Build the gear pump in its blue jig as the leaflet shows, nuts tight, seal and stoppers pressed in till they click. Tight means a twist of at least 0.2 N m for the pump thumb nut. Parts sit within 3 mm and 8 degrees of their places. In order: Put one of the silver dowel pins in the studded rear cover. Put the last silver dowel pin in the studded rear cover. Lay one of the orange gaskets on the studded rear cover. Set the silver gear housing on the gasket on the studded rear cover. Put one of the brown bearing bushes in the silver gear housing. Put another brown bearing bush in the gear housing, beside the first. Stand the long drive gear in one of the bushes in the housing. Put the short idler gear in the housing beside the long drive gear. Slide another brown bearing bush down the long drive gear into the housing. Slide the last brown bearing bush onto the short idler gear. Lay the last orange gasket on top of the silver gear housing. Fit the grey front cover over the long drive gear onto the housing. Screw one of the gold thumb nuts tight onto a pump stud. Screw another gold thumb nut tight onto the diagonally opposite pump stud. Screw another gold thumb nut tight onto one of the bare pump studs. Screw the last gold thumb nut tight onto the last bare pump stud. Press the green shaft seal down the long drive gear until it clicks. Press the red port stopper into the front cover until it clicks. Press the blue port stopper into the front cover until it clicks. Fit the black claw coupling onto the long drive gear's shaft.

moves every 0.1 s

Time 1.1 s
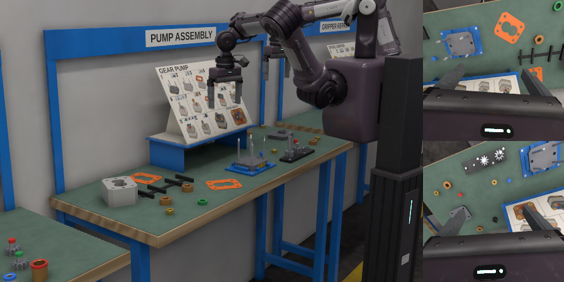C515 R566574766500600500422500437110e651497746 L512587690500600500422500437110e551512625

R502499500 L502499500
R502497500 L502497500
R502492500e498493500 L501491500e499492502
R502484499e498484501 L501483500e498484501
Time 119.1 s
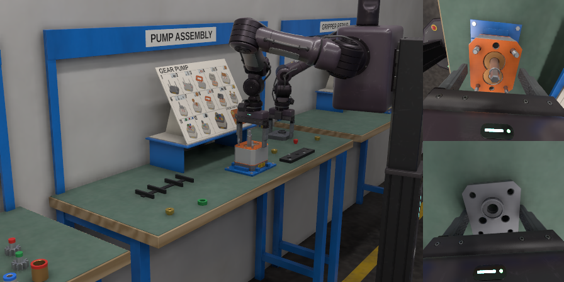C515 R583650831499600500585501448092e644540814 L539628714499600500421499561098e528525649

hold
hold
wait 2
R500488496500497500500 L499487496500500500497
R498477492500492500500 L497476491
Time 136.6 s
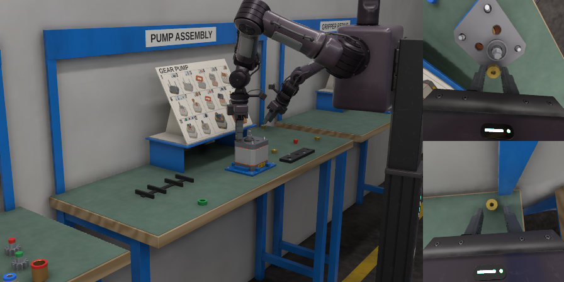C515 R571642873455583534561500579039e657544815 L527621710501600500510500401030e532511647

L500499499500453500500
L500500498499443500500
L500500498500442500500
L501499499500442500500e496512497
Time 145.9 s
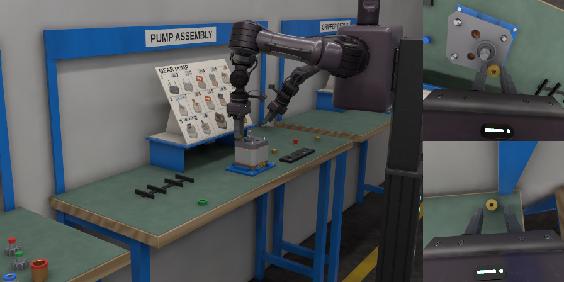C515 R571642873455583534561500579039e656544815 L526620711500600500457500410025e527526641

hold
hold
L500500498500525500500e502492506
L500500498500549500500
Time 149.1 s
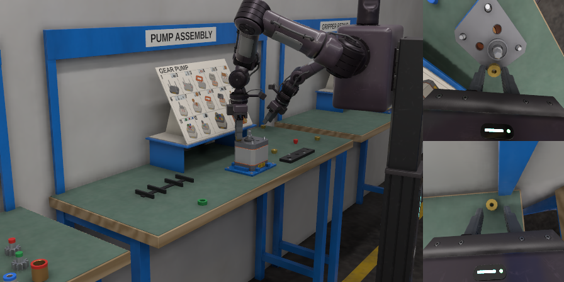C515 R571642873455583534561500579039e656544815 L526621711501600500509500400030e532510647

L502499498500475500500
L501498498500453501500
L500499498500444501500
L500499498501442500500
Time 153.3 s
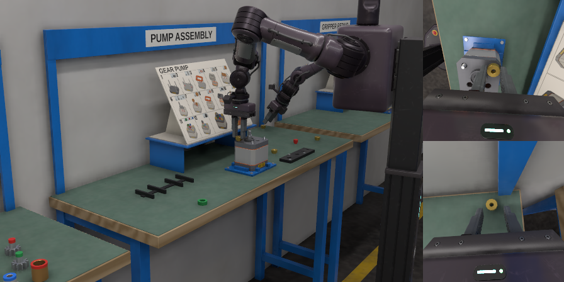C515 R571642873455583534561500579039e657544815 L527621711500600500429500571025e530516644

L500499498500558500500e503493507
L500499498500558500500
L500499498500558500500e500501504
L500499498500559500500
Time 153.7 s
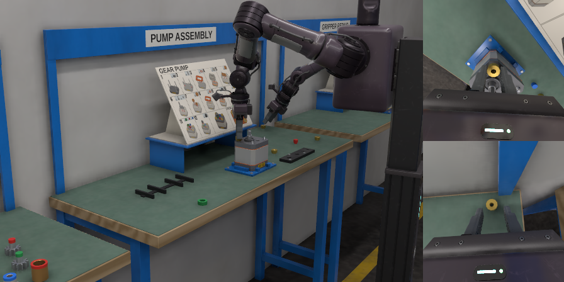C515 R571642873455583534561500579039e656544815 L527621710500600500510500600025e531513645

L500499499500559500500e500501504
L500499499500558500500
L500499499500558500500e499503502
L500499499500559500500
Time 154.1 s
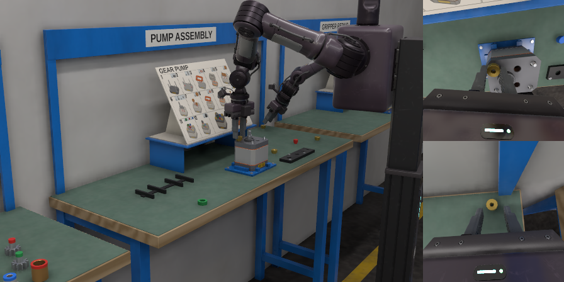C515 R571642873455583534561500579039e656544815 L526621710500600499583500556025e531513646

L500499499500559500500e499502502
L500499499501558500500e499502501
L500499499501558500500e499503500
L500499499500559500500
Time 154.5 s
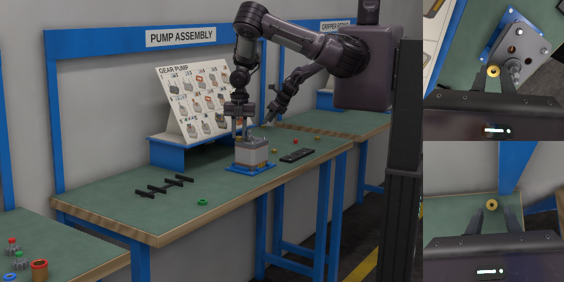C515 R571642873455583534561500579039e656544815 L526621710500600500596500471025e531513645

L500499499500559500500e500500503
L501499499500558500500
L501499499500558500500
L501499499500555500510
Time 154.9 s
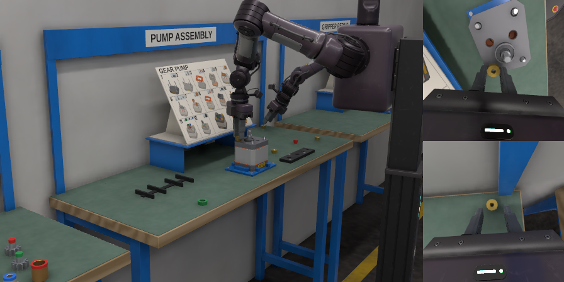C515 R571642873455583534561500579039e656544815 L526621710500600500538500407025e532511647

L501499499500534500506
L501499499500512500500
hold
L500500498500496500500
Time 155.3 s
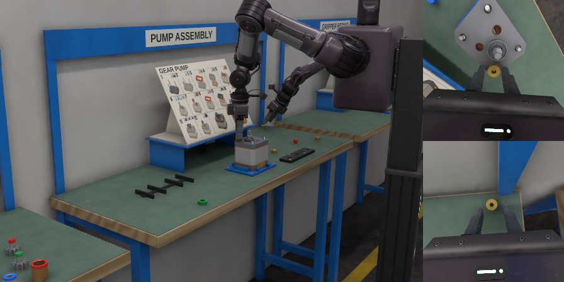C515 R571642873455583534561500579039e656544815 L526621711500600500508500400031e533509648

L500500498500475500500
L501499498500453500500
L500499498500443500500
L500499498500442500500e495513496
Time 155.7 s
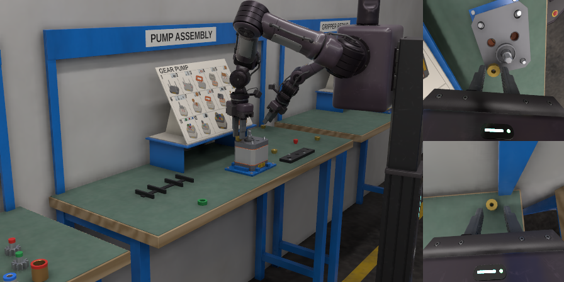C515 R571642873455583534561500579039e656544815 L526621711500600500562500422031e530513646

L501499498500442500500
L501499499500441501500
L501500499500441501500
L500500498500442500500e496512498
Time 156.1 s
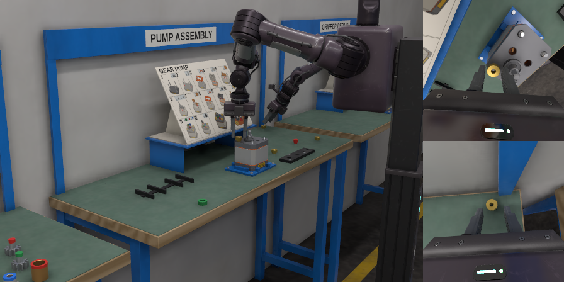C515 R571642873455583534561500579039e657544815 L526620711500600499600500499031e528519643

L500499498501442500500
L500499498500442501500
L501500498500442500500
L501500499500442500500e499504502
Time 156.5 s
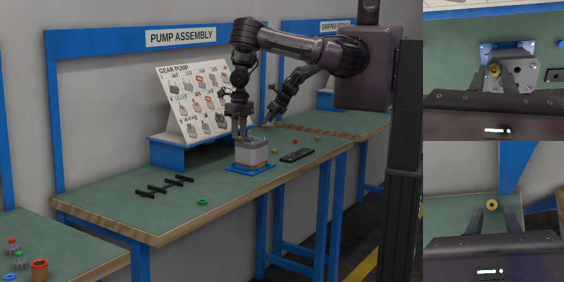C515 R571642873455583534561500579039e656544815 L526620710500600500565500576031e527525641

L501499499500442500500e501497505
L501499499500442501500e500500503
L501499499500441501500e500500503
L501500498500441500500
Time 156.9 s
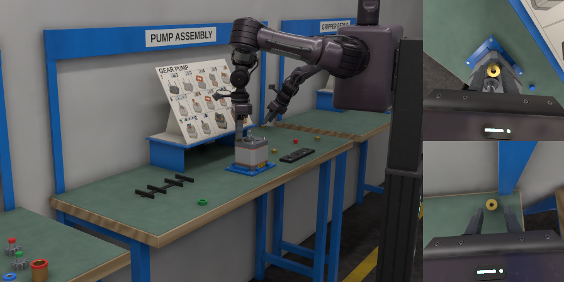C515 R571642873455583534561500579039e656544815 L526620711500600499482501598031e527524642

L501499498500442500500e500499503
L500500498500442500500
L500499499500442500500e500499502
L501500499500441500500e500500503
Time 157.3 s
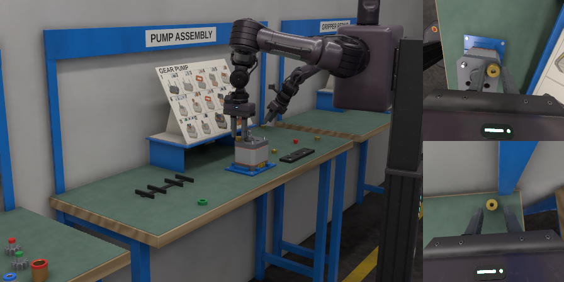C515 R571642873455583534561500579039e656544815 L526621710500600499413501548031e527524641

L501499499500441500500e500500502
L501499499500442500500e500500502
L500499498500442501500e499504501
L501500498500442501500e500500502
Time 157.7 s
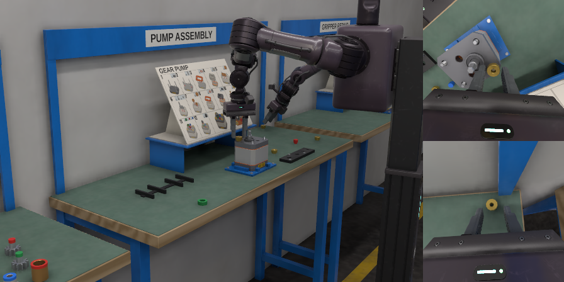C515 R571642873455583534561500579039e656544815 L526620711500600499407500463031e527525641

L501500498500441500500e500500502
L501499499500445500470
L500499499501466500500
hold
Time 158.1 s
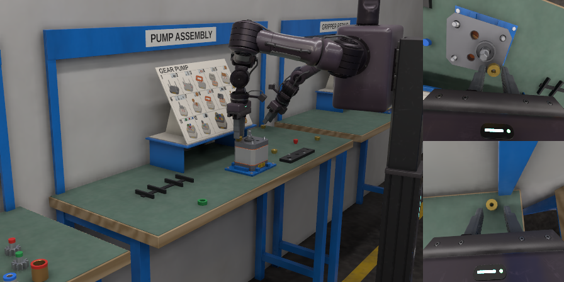C515 R571642873455583534561500579039e656544815 L526620711500600500456500410026e527526641

hold
L500500498500500500500
hold
hold
L501500498500521500500e502492506
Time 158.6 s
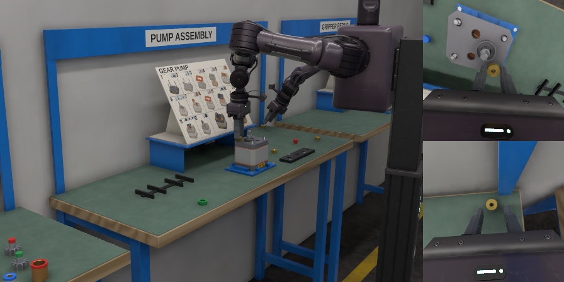C515 R571642873455583534561500579039e656544815 L526620711500600500454500411025e526527640

L501500498500543500500
L501500498500550500500
L501500498500550500500
L501500498500550500500e503489509
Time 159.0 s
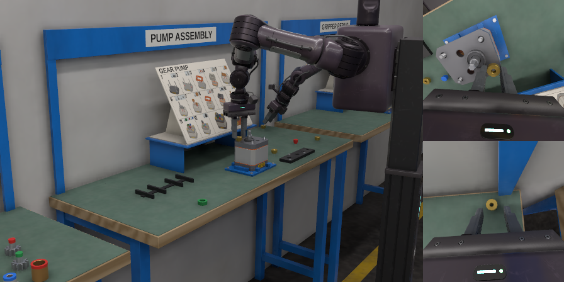C515 R571642873455583534561500579039e657544815 L526620711500600500406500466025e527522642

L500500498499551500500
L500500498499551500500
L500500498500547500500
L500500498500529500500
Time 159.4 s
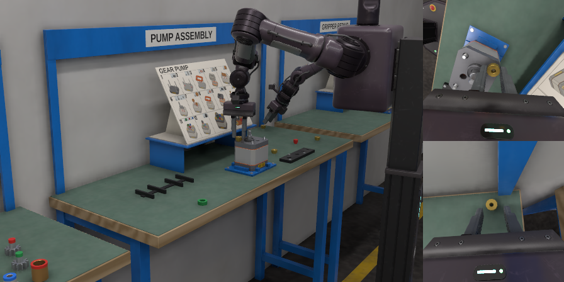C515 R571642873455583534561500579039e656544815 L526620711500600499407500536025e529518644

hold
hold
hold
L500500498500518500500e503493506
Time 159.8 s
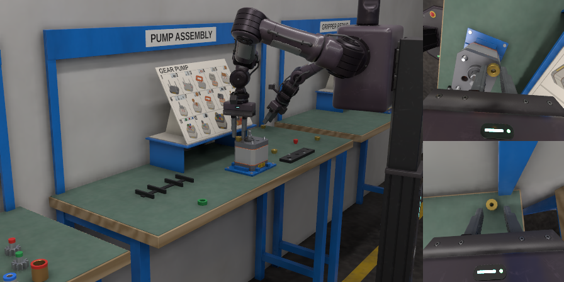C515 R571642873455583534561500579039e656544815 L526620711500600499409501542025e529517644

L500500498500537500500
L500500498500544500500
L500500498500544501500
L500500498500544501500e501498505
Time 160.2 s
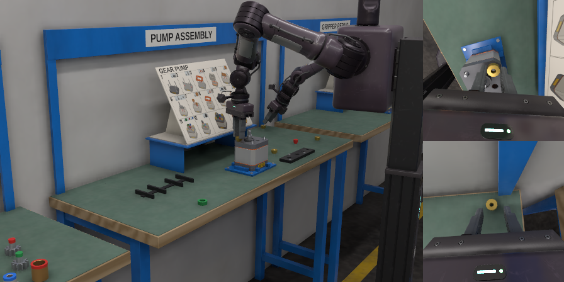C515 R571642873455583534561500579039e657544815 L526621711499600499454500589025e531513646

L500500498500544500500
L500500498500544500500e499502503
L500499498500544501500
L501499499500544500500e500501503
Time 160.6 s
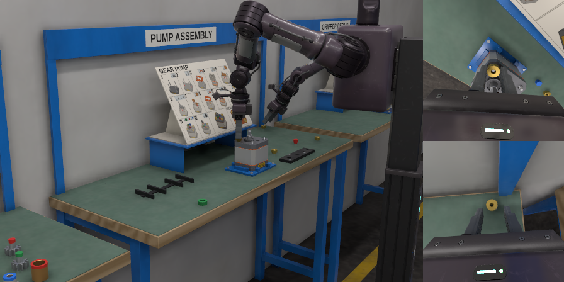C515 R571642873455583534561500579039e656544815 L526621711499600500517500598025e531513646

L501499498500489500500e499503503
hold
hold
hold
hold
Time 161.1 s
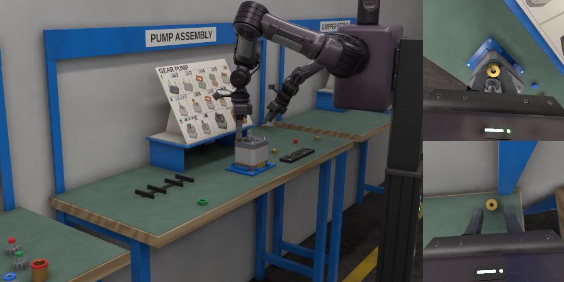C515 R571642873455583534561500579039e656544815 L526620711499600500500500600025e531513645

R495506500500497500500 L500500498500517500500
R491514502500495500500 L500500498500535500500e499503502
R491515502500496500500 L501500499500543500500
R493510502500498500473 L501500498500544500500e499504501
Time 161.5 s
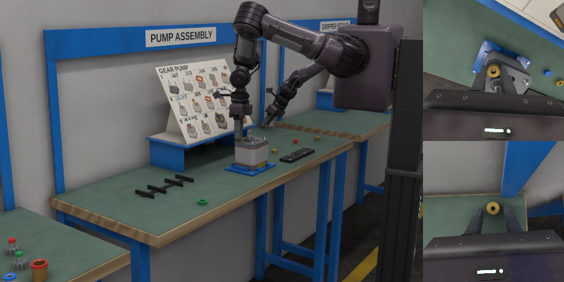C515 R568647875454583532557500582039e651546815 L526621711499600500540500592025e531513645

R497504500 L502499498500544500500
L501499498500540500510
L501499498499526500505
R500498499
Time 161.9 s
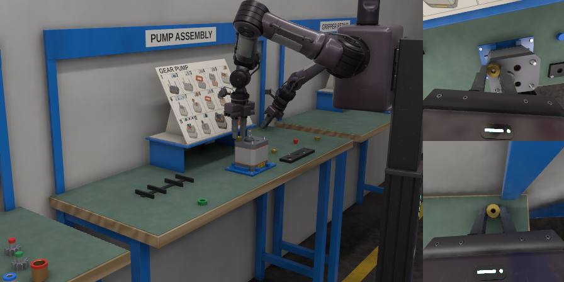C515 R567649875454583531557501582025e649547814 L526621711500600500581500559027e531512646

hold
hold
hold
hold
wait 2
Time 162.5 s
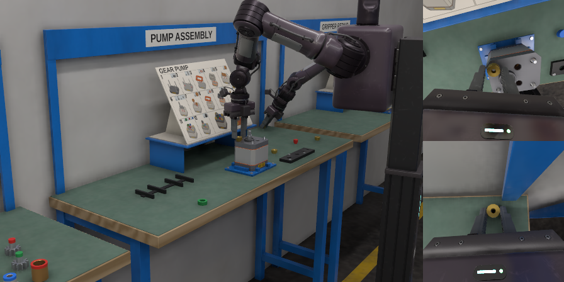C515 R567649875454583531557501582025e649547814 L526620711500600500582500557030e531512646

R504490493501498500500 L497490495
R507481484501494500500 L492481488501500500504
R504477470500487500500 L484483476e499502473
R499477458500480500500 L476492464500499500507e496512466
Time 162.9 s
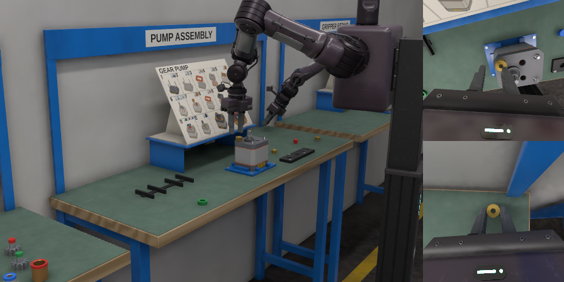C515 R568643869451583527548500588025e657544815 L522615706499600501582500557030e531510639

R494478451500477500500e519495499 L470498458e497517465
R492479449499477500500 L468500458500499500510e499517468
R493480449499476499500 L468502459e502511472
R493480449500476500500 L470505460499499500503
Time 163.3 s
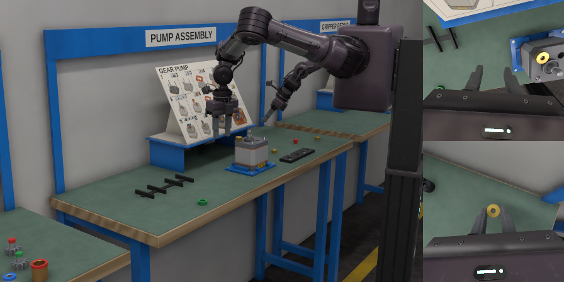C515 R565634848445583509515500599025e665541814 L508615688500600501581500558040e531517623

R494480449500476500500 L471512461e502512480
R494480449499476500500 L473519462e500519483
R494479448499476500500 L474525464500499500500e499523486
R494480448500476500500 L474529466e498524490
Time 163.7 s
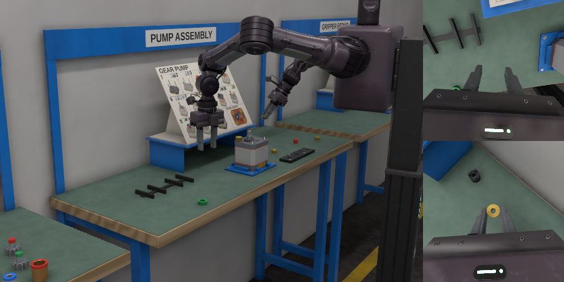C515 R562625826445583488479500598025e668539813 L496623673500600500580500559043e532524614

R495480449500476500500 L475530466e498524493
R495480449500476499500 L476529467500499501500e498523496
R496481449500477499500 L478526470
R496482448499477500500 L481523473
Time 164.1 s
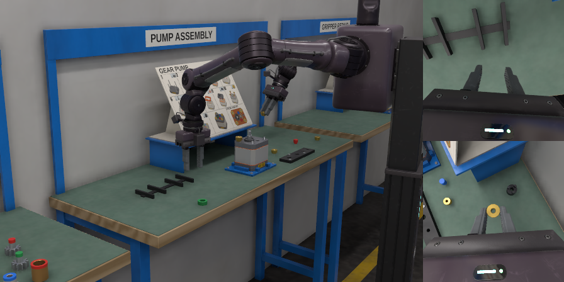C515 R559617804453583471446499584025e664536814 L484636659500600500580500560043e531533611

R496486448499476500500 L485518478
R497492448500476500500 L490513484e498514504
R497497447500477500500 L494506492e499511502
R497500448499477500500e463493498 L499502497500499500500
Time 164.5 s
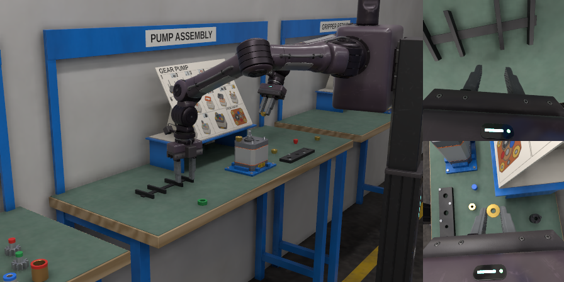C515 R557614781467583456420500560025e653534814 L479642652500600500580500560043e531537611

R497501448499477500500e459491496
R497502449500477500500
R498503449500477500500
R497501449500477501500
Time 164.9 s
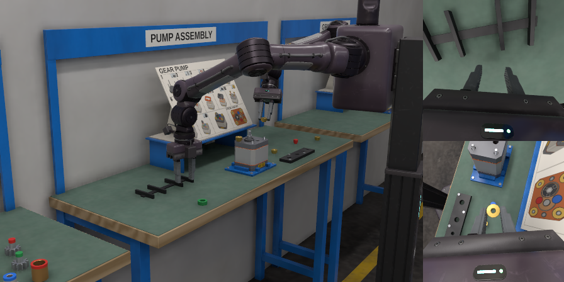C515 R554615758485583447404500528025e636530812 L479642652500600500579500561043e531537611

R498502449500477500500
R498501449499477500500
R497501450499477500500
R498502452500477501500
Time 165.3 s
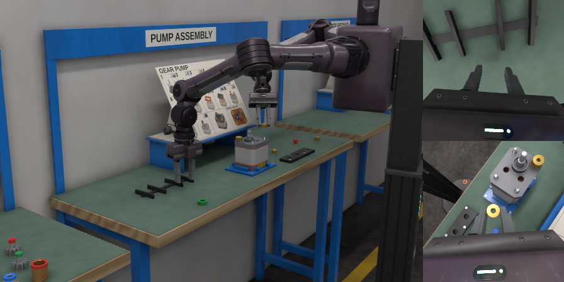C515 R552616736504583444400501493025e615529804 L479642652500600500579500561043e531537611

R499502457500480501500
R499501464500483500500 L502498500
R500500473500486500500
R500499481500491501500
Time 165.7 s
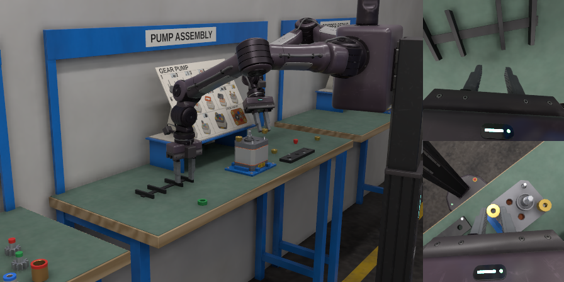C515 R551617719519583448406501466025e600527792 L479642652500600500579500561043e531537611

R501499491499496501500
hold
R501500501
R501500500500500500500
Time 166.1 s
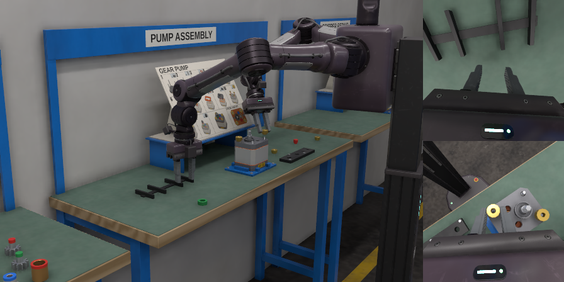C515 R551617717520583448407499463025e598527790 L479642652500600500579500561043e531537611

hold
hold
hold
R502499501
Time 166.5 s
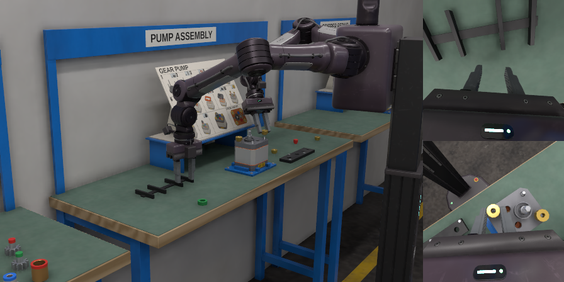C515 R550617716521583448407500463025e598527790 L479642652500600500579500561043e531537611

hold
hold
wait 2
R502499501 L502499501
R502499502 L503498502
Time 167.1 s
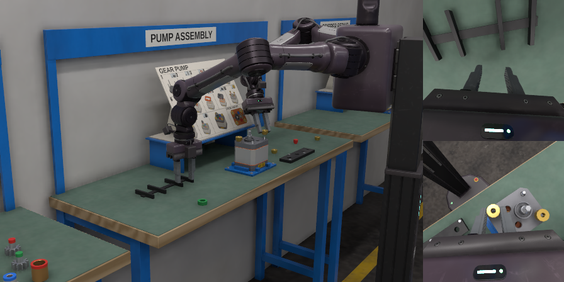C515 R551617717521583448407500463025e598527790 L479642652500600500579500561043e531537611

hold
R502500501
hold
hold
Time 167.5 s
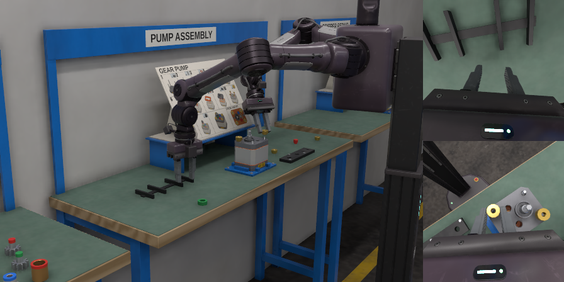C515 R551617717521583448407500463025e598527790 L479642652500600500579500561043e531537611

R501502501
R501505501
R501506501500499500500
R501505501
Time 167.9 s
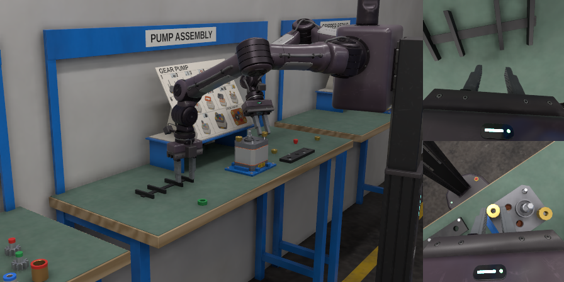C515 R550619717521583448408500462025e598528790 L479642652500600500579500561043e531537611

R502504500500500500500
R502504500
hold
hold
R502500501500500500510
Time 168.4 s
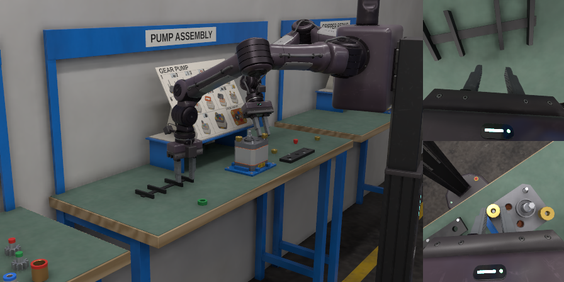C515 R550620717521583448407500462025e597529790 L479642652500600500579500561043e531537611

R502500501500500500506
hold
hold
hold
hold
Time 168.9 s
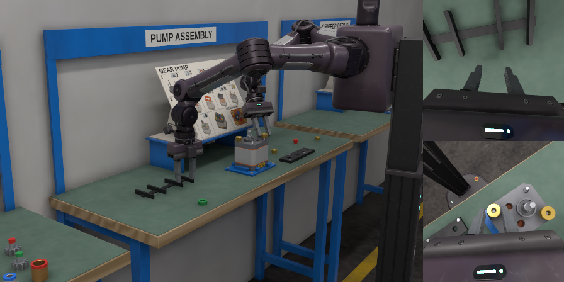C515 R551621718521583448407500462031e597529790 L479642652500600500579500561043e531537611

R501499500502500501500
R501500499510500505500
R502500499519500509500e491477482
R502499500523500510500
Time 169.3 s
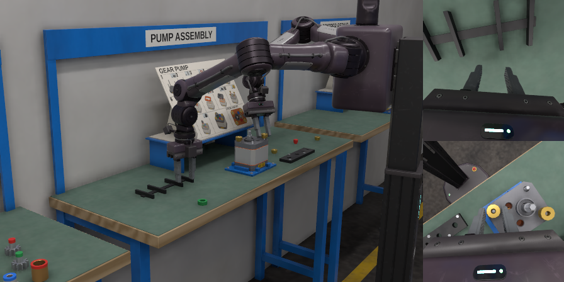C515 R551621717516591461407500462031e596524786 L479642652500600500579500561043e531537611

R502498500524500510500
R501499500524500511500
R501499501523498510500
R502499501514486507500
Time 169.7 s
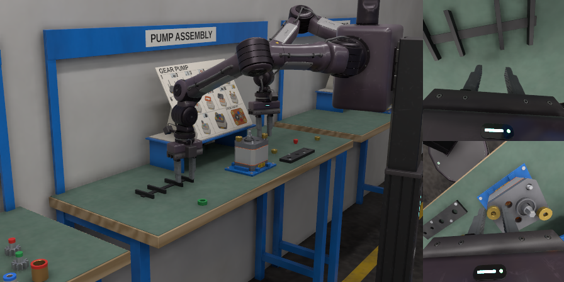C515 R551621717502600496408500461031e590514772 L479642652500600500579500561043e531537611

R502499501505472503500
R501500502500466500500
R501500501499468500470
R501499501500481500500
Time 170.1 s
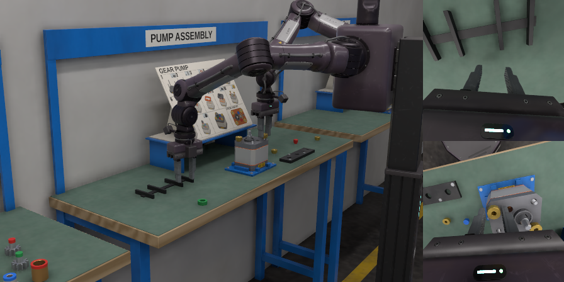C515 R550621717500600500434500425031e590510768 L479642652500600500579500561043e531537611

R502499500500493500500
R502499499500499500500
hold
hold
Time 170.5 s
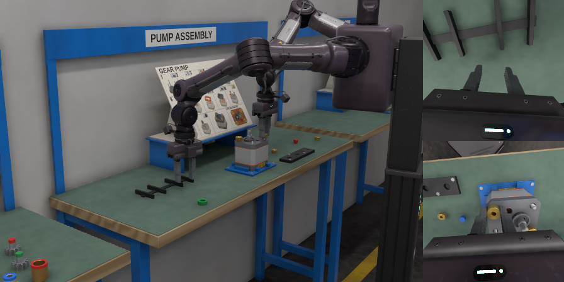C515 R550621717500600500439500421025e590509767 L479642652500600500579500561043e531537611

hold
hold
R502499501500525500500
R502500501500549500500
R502500501500558500500
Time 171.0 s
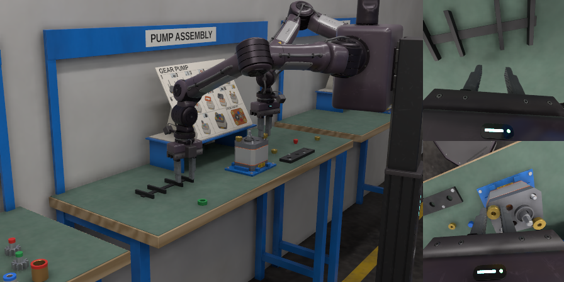C515 R550621717500600500415500448025e589513769 L479642652500600500579500561043e531536611

R502500501500558500500
R502500501500558500500
R502500501500559500500
R502500500500559500500
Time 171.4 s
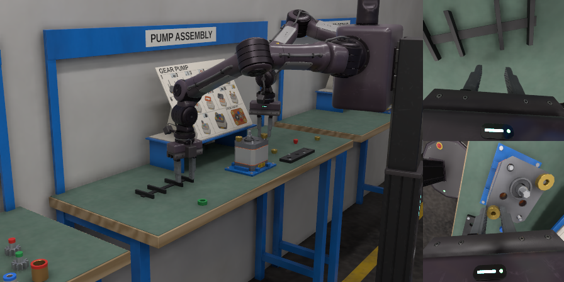C515 R550621717500600501406500533025e588520773 L479642652500600500579500561043e531536611

R502500500500558500500e498515504
R502500500499558500500e500503501
R502500500500559500500
R502500501500558500500e499500498
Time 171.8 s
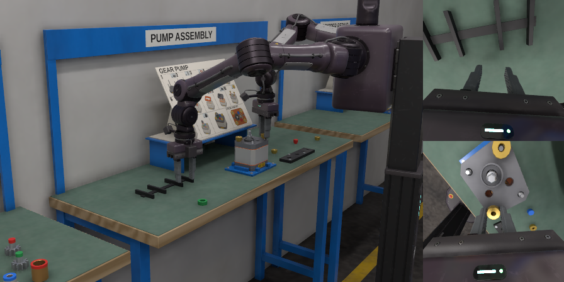C515 R550621717500600500466500594025e588524775 L479642652500600500579500561043e531537611

R502500501500558500500
R502500501500559500500e499500498
R502500501500559500500e500497499
R502500500500558500500e499498497
